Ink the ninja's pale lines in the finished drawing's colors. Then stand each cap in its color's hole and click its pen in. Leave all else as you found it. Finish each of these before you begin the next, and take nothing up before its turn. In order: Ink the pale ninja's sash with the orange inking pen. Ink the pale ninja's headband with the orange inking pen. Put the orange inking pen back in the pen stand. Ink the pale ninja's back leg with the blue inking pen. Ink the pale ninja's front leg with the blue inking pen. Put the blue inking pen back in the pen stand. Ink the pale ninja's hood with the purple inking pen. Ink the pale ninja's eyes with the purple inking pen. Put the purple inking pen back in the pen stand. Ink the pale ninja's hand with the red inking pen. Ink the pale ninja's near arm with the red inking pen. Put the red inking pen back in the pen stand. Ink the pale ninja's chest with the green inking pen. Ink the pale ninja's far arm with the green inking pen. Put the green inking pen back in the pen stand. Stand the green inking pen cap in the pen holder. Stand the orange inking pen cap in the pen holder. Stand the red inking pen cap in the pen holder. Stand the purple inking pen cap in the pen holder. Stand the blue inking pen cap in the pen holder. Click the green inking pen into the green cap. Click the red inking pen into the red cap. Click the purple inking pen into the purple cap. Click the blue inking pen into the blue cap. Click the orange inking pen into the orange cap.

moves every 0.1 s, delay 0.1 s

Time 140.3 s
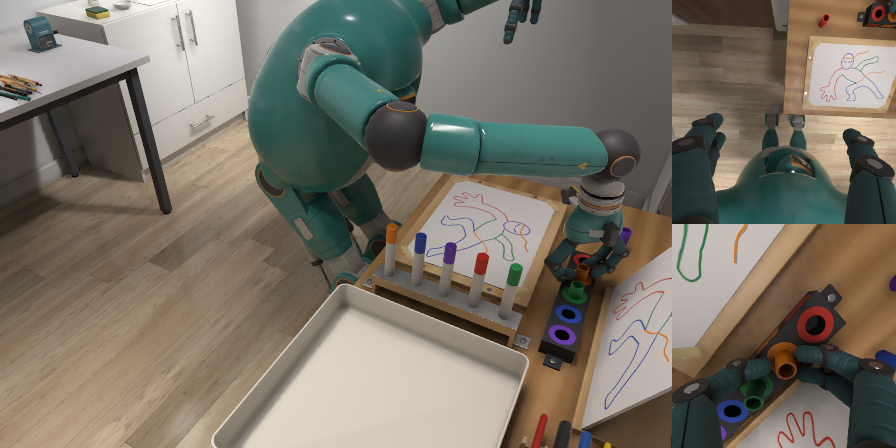C537 R598646406509600501597491524023t500479629i512519631m488519631e518582409 L586573504500600500449500414126t500575645i512426647m488426647e620550561

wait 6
R500499500
R500494500
R500488500
R501479503e502489501
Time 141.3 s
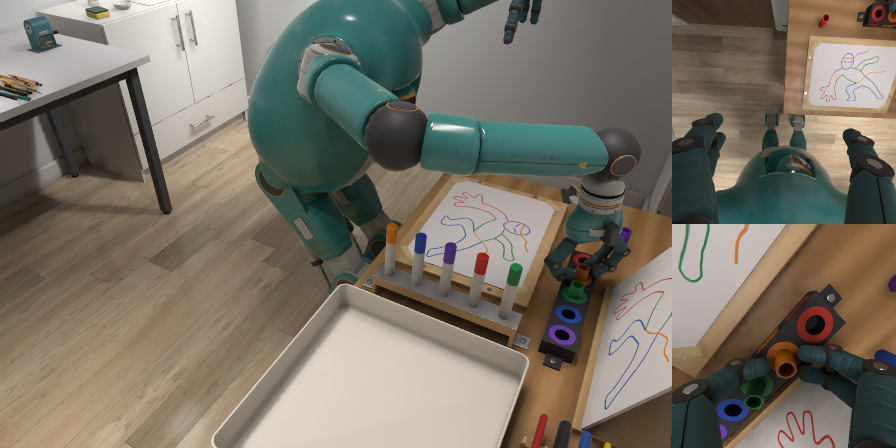C537 R598645406509600501597491524027t500477629i512522631m488521631e518582409 L586573504500600500449500414126t500575645i512426647m488426647e620550561

R504473509499500501500e505485504
R511481525499500502500e514489506
R519493541500500502500
R521503549500500503500
